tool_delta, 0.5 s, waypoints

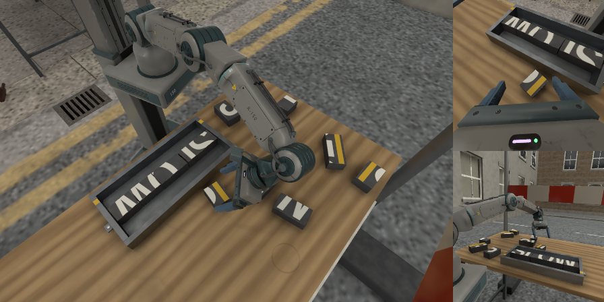R -24 591 275, -67 74 8, 11 -1 99, 99. Base. Camera 698, -2 83 56, 100 2 0

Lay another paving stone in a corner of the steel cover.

R413495422547502450503 B500500500
